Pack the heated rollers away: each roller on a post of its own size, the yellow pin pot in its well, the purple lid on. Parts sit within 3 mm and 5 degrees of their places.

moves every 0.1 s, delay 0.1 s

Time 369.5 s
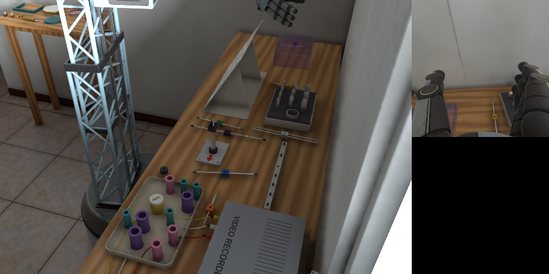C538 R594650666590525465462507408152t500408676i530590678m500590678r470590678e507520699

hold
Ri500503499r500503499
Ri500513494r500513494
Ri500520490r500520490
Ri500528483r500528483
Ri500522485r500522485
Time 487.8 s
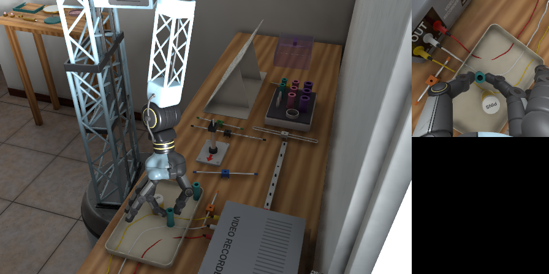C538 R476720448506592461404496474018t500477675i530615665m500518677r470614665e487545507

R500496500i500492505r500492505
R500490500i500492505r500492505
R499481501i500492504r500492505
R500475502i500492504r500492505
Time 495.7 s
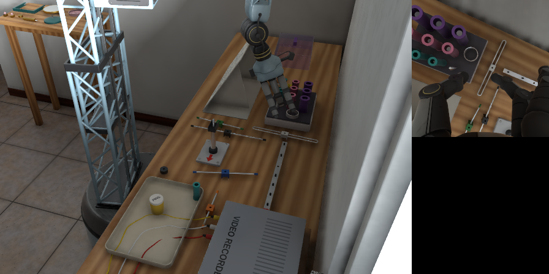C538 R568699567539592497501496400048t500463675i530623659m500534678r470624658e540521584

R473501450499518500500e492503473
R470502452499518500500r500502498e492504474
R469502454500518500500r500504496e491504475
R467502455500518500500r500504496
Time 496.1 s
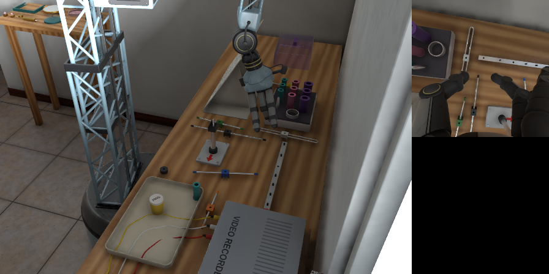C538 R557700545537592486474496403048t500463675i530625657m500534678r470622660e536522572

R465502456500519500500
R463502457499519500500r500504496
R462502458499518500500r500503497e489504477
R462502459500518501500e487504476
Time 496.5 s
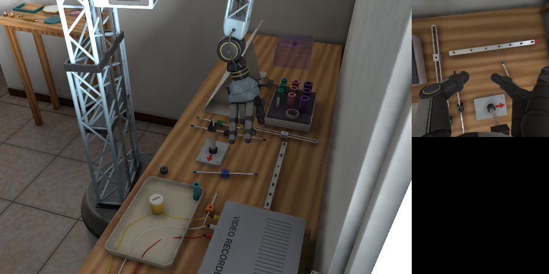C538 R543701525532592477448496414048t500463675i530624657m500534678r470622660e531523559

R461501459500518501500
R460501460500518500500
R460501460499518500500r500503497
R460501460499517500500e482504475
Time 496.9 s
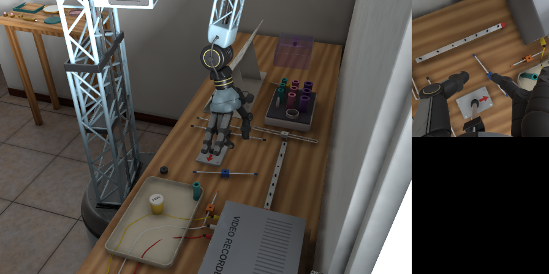C538 R526702507524592470428496431048t500463675i530624657m500534678r470621660e524524547

R461502461500516500500e480504474
R461503461500515500500r500503497
R462504463500513501500
R467506468499511501500
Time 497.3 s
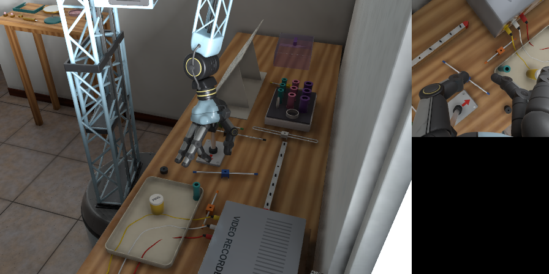C538 R509703490516592464413497451048t500463675i530624657m500534678r470620661e514526535

R473509474499510500500r500503497
R481512480500508500500
R486514486500505500500r500506495
R492512492500503500500r500507494
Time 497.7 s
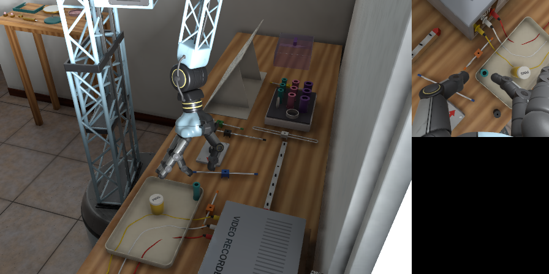C538 R497706478511592462407496464048t500463675i530624657m500534678r470618663e507530526

R497509498r500508493
Rr500503497
hold
hold
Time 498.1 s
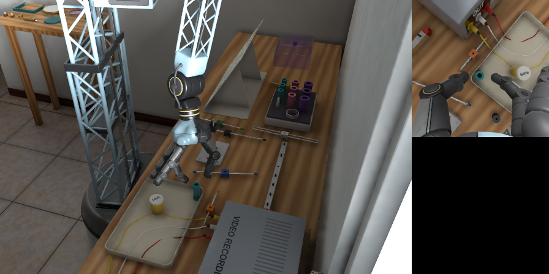C538 R495711476510592462406496467048t500463675i530624657m500534678r470625657e506534523

R500500500
hold
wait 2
R500506500t500503500m500497500e507508502
R500512500t500506500m500493500e509514501
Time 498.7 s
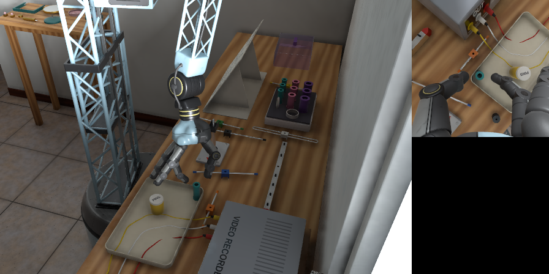C538 R495711476510592462406496467048t500463675i530624657m500534678r470625657e506534523

R501517500t500509500m500490500e506517498
R500519500t500511500m500489500e505519497
R499515500t500511500m500489500e503515497
R500509501t500511500m500494500e502510498
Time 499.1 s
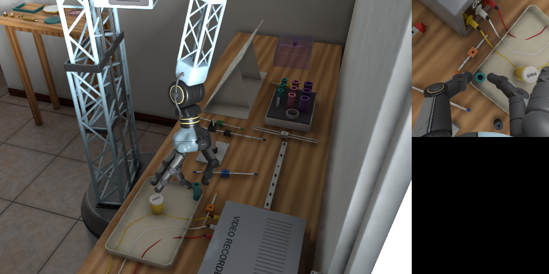C538 R495718476510592462406496467028t500472675i530624657m500523678r470625657e509541523

R500504500t500504500m500495500e502504500
Rt500499500m500498499e501502500
Rt500501499i500499501m500493497r500498502
Rt500505498i500495504m500489496r500493506
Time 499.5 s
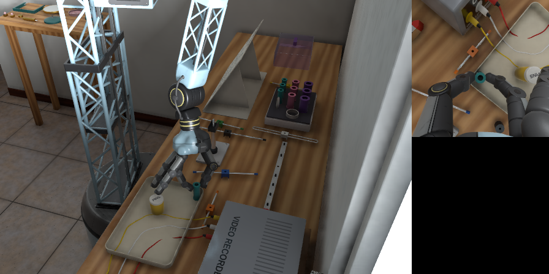C538 R495720476510592462406496467020t500477676i530624657m500520678r470625657e509544522

Rt500507497i500491508m500489496
Rt500507498r500492506
R500499500i500492506r500492506
R500495500i500492506r500492506
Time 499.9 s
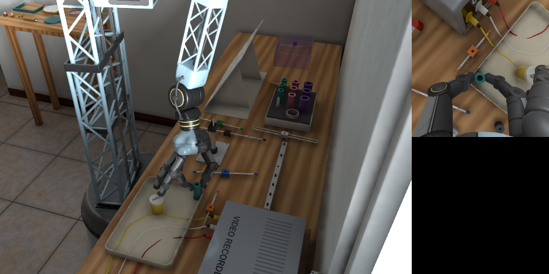C538 R495720476510592462406496467018t500477675i530616664m500518677r470616664e509544522

R500490500i500492505r500492505
R500483501i500492505r500492505
R500476501r500492505
R503471505500498500500i500494503r500492505
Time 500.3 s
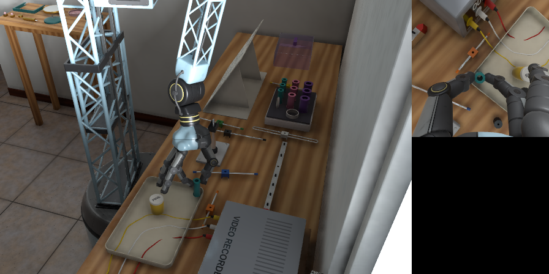C538 R495714476510592462406496467018t500477675i530606671m500518677r470607670e508540523

R508469510500494500500i500494503r500492504
R516473522500490500500
R523479534500487500500i500495503m500490497
R528486542500485501500i500495502r500496501
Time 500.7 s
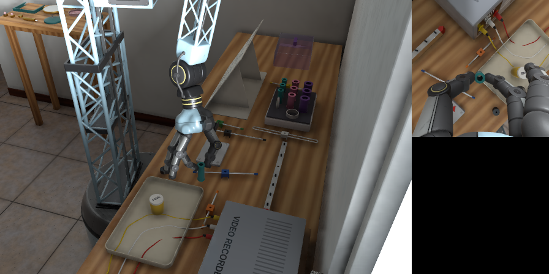C538 R500702483514592463410496457018t500477675i530601674m500518677r470598675e507527528

R531490545500483501500e524490530
R532492546500482500500e522492529
R531492546500481499500i500498501e519492527
R530493545501481500500e517492526
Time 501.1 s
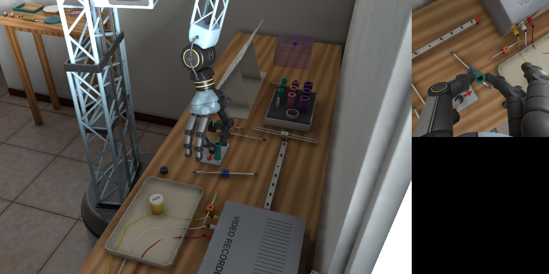C538 R513698502522592467424495436018t500477675i530596676m500518678r470594676e517522540

R531493543501481500500e515492526
R531493542500480500500
R529493542500480500500
R528493542501481500500
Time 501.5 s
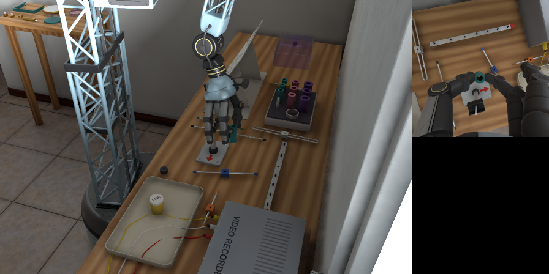C538 R526695521530592475446495416018t500477675i530594677m500518678r470594676e524518552

R529493540501481499500e509492523
R529493540501480499500
R529493542500480500500
R529493542500481500500
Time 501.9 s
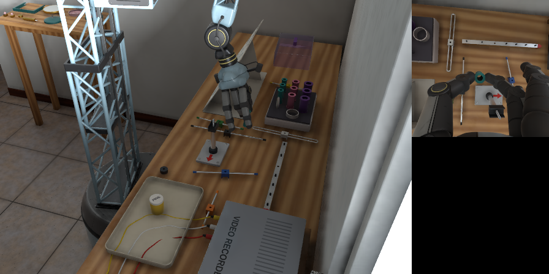C538 R538692539537592485472496404018t500477675i530594677m500518678r470594676e528515563

R529493542500481500500
R530493542501480500500e505491524
R531493543501480500500e505491524
R532492544500481500500
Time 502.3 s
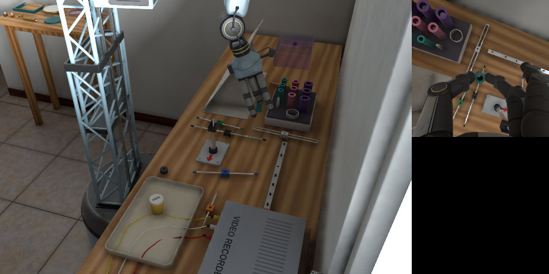C538 R551689558539592496501496400018t500477675i530594677m500518678r470594676e531511575

R532492545500482500500
R531494545501483500500
R530496542501484500500
R527500536501487500500e505501515
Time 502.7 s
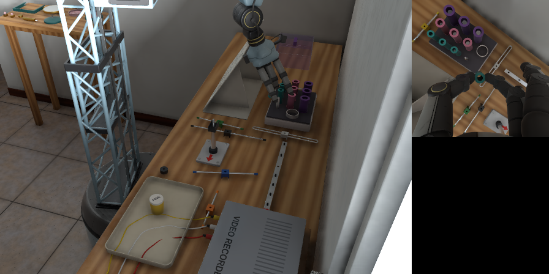C538 R564686577538592507527496404018t500477675i530594677m500518678r470594676e532507584

R522505531500489500500e508506514
R515512522500492499500e510512508
R509516512501495499500e511516504
R504514505e509514501
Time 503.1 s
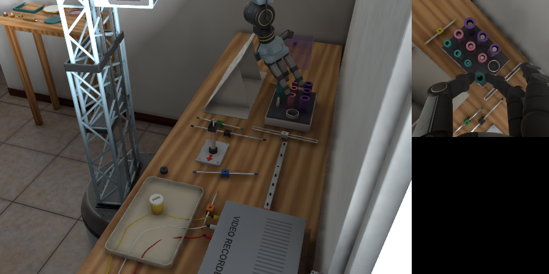C538 R572689589537592512541496409018t500477675i530594677m500518678r470594676e535509590

R501509501500499500500
R499505500
hold
hold
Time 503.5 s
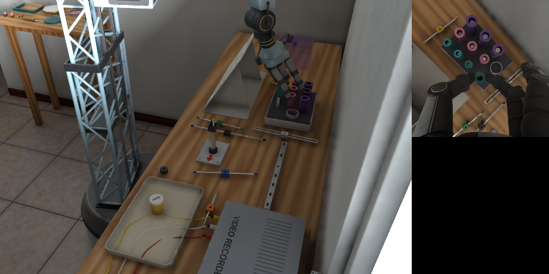C538 R573693590537592513543496410018t500477675i530594677m500518678r470594676e538514590

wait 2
R500503500
R500507500
R500509500
R500509500
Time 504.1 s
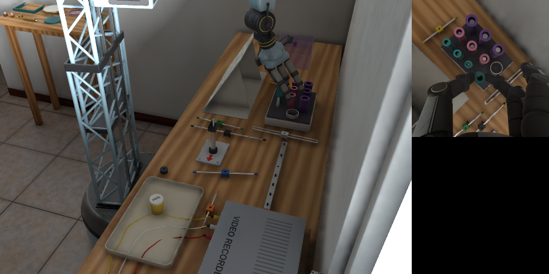C538 R573694590537592513543496410018t500477675i530594677m500518678r470594676e539515591

R500510500
R500512500
R500517500
R500521500
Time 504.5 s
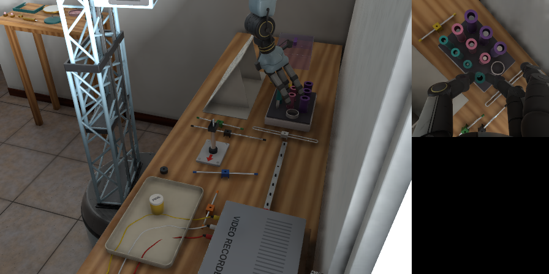C538 R573699590537592513543496410018t500477675i530594677m500518678r470594676e541520591

R500520500
R499517500
R499511500e506512505
R500507500
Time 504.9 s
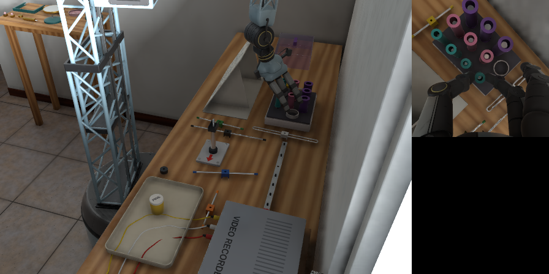C538 R573707590537592513543496410018t500477675i530594677m500518678r470594676e545528590

hold
hold
hold
hold
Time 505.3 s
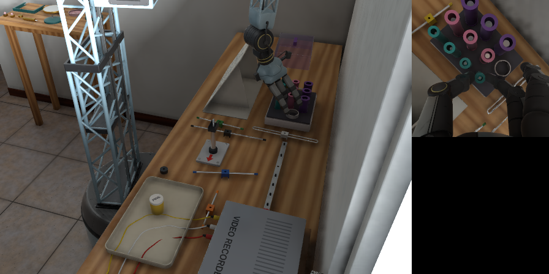C538 R573709590537592513543496410018t500477675i530594677m500518678r470594676e546530592

R500500500
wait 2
R500499500t500503499m500495499
R500498500t500500499m500499500
R500496500t500499500m500501500
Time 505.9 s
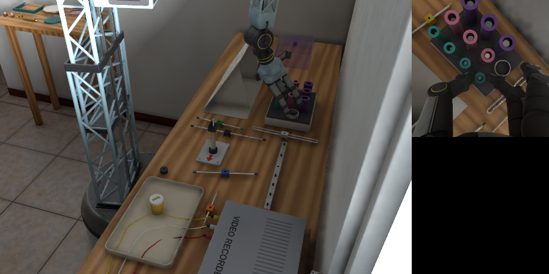C538 R573709590537592513543496410018t500477675i530594677m500519678r470594676e546530592

R500494500t500499500
R500490499500501500500t500499500m500501499
R499485498500502500500t500498500i500502499m500501499r500502499
R496480490500504500500t500494500i500506497m500506500r500506498
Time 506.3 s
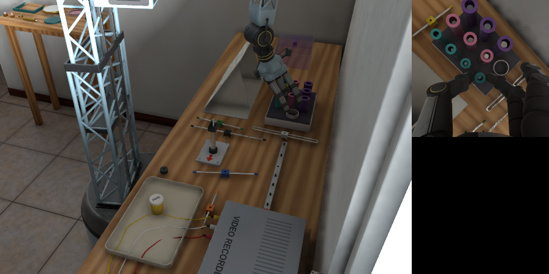C538 R573706590537592513542496409021t500476675i530594677m500520678r470594676e545527592

R491479481500507500500t500491500i500517491m500510500r500517491
R487482467500510500500t500489500i500519489m500512500r500520489e487483482
R482488457500512500500t500488500i500518488m500512500r500519488e487489475
R480494451501513500500t500488500i500514489m500512500r500514490e488495471
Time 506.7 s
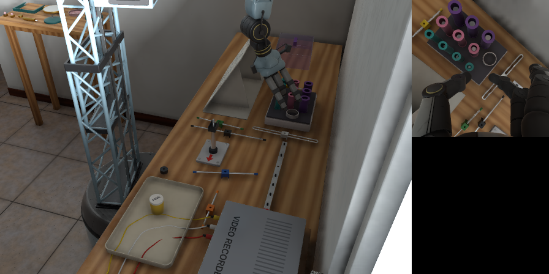C538 R569697579538592508531495405041t500466676i530611668m500531678r470612667e540519587

R479499449501514500500t500488500i500510492m500512500r500509493e490501470
R478501449500515500500t500492500i500507495e490502470
R476502450499516500500r500503497
R473502451499517500500i500501499
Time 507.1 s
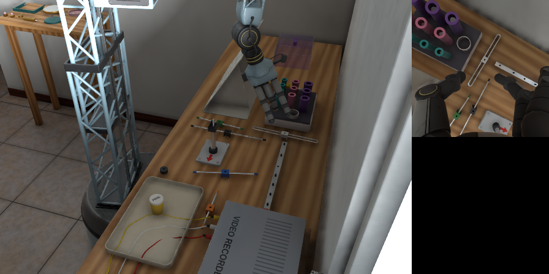C538 R560697557539592500509496401065t500455676i530624657m500543678r470623659e535518574

R471502452500517500500
R468502454500518500500i500502498r500504497e489504474
R466502456500518500500i500504496e490504478
R465502459499518500500r500502498
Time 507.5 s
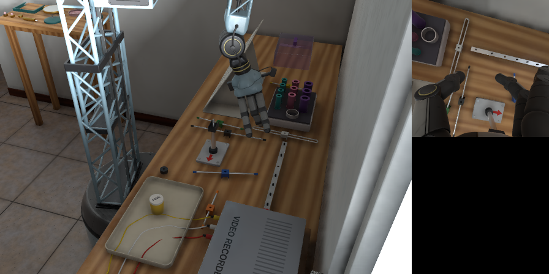C538 R547698536538592490483496401067t500454676i530622660m500544678r470623658e530520561

R463502459499518500500
R462502460500518500500
R460502460500519500500i500503497e485504475
R459502462500519501500e486504478
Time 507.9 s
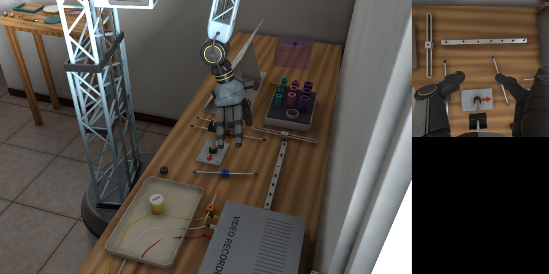C538 R532699518534592480457497410067t500454676i530622660m500544678r470625657e524521550

R460502464500518501500
R459502464499518500500
R457502463499518500500i500503497
R457502465500518500500e480504477
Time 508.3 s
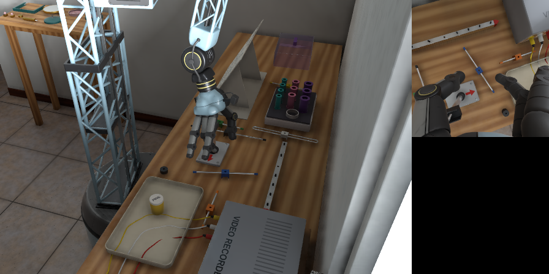C538 R514700502527592472434496425067t500454676i530621660m500544678r470624657e516523539

R457502466500518500500e480504478
R457502465499517501500i500503497
R457501464499517501500
R457502465500516500500i500503497
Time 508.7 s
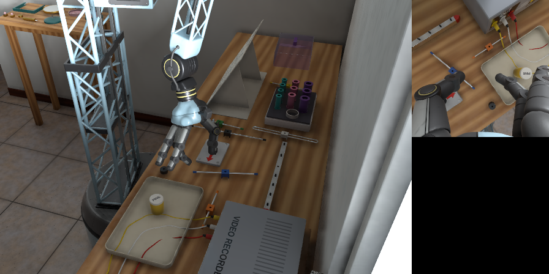C538 R495701486519592465417496444067t500454676i530619662m500544678r470624657e507525528

R457503466500515500500i500503497
R458505467500514501500i500503497e475507480
R461507468500514500500i500506494e479510482
R466510473500512500500e480513482
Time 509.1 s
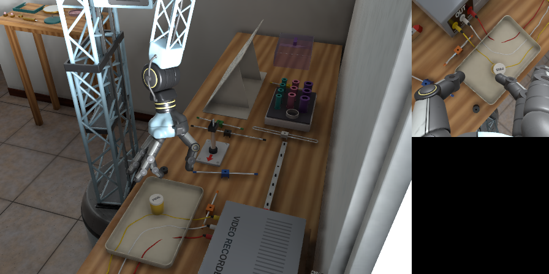C538 R477703472511592463407496464067t500454676i530617663m500544678r470624657e494526518

R472513478499509500500e483515484
R481516484499507501500
R489517490500505501500
R495513495500503500500
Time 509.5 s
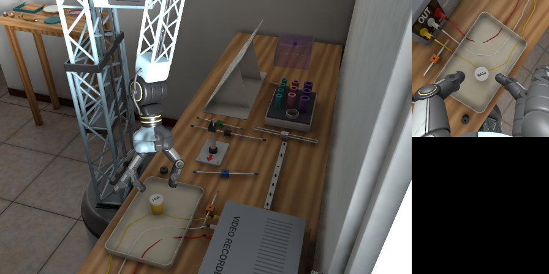C538 R466709463505592461403496477067t500454676i530619662m500544678r470624657e486533511

R497509499
R499504500
hold
hold
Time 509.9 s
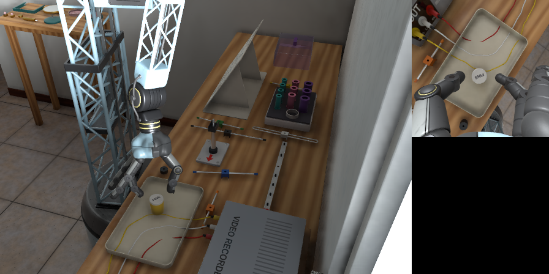C538 R465712462505592461402496478067t500454676i530619662m500544678r470624657e485537509

hold
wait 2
R500506500t500503500m500497500
R500513501t500507500m500493500
R500518501t500510500m500490500
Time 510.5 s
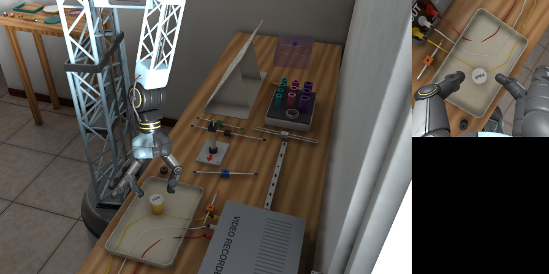C538 R465713462505592461402496478067t500454676i530619662m500544678r470624657e485538509

R500518500t500512500m500489500
R500514500t500512500m500489500
R500509500t500508500m500494500
Rt500503499i500505496m500496499r500498501
